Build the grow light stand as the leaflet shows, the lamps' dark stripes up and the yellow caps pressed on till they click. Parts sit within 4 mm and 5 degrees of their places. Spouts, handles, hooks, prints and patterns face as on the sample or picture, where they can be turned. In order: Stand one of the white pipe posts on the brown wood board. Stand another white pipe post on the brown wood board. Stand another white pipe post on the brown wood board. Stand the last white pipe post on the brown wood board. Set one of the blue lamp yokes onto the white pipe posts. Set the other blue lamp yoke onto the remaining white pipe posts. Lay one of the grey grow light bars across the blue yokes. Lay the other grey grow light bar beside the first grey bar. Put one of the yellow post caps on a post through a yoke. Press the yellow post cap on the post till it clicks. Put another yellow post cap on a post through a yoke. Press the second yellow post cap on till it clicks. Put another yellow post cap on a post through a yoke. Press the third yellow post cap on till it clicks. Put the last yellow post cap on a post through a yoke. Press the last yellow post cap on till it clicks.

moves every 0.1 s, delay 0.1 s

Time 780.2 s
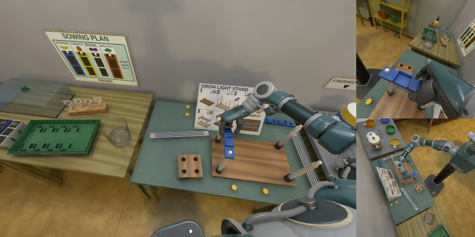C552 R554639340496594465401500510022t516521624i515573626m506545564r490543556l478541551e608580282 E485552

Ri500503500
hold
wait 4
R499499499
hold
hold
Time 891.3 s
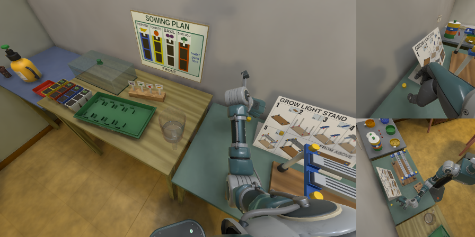C552 R587638379518582554595500469028t514517624i515576625m506544574r490540566l479539560e549628281 E485552

R505542527503511499500e492488524
R516544518503509499500
R525543511502508500500
R531540502502506500500
R532534497501504500500
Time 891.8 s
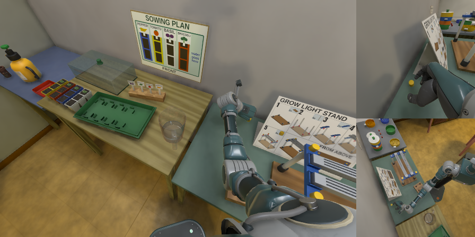C552 R597660388528579554589500454028t514517624i515576625m506544574r490540566l479539560e549623290 E485552

R525526495
R517517496
R508509497
hold
hold
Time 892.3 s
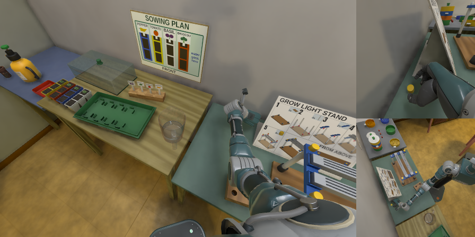C552 R605669387529579553588500453028t514517624i515576625m506544574r490540566l479539560e552621291 E485552

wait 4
R500498498
hold
hold
hold
R502506502t501503500i500498500
R504512506501501500500t501506500i500495500
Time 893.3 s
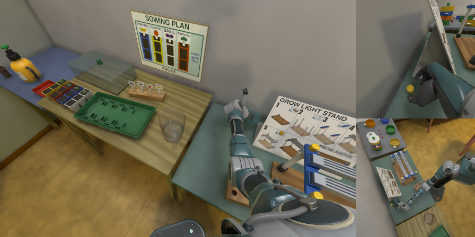C552 R605668387529579553588500452028t514517624i515576625m506544574r490540566l479539560e552621292 E485552

R504515507
R502514505t500504500i500496500
R500513501t500504499i500496499m500500499l500500499
R499511499t500501500i500499500m500499500l500500499
R499506498t500504499i500495499m500500499r500500499
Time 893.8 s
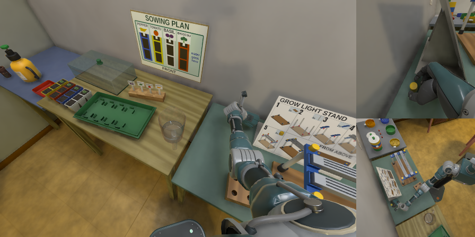C552 R607676389530579554588500452018t515524624i515570625m506544574r490540566l479539559e553617297 E485552

Rt500499501i500500501m500500501r499500500l500500501
Rt500504500i500497500m499500500l501500500
Rt500501501i500500501m500500501r500500501l500500501
Rt500505500i500496500
Rt500505500i500496500
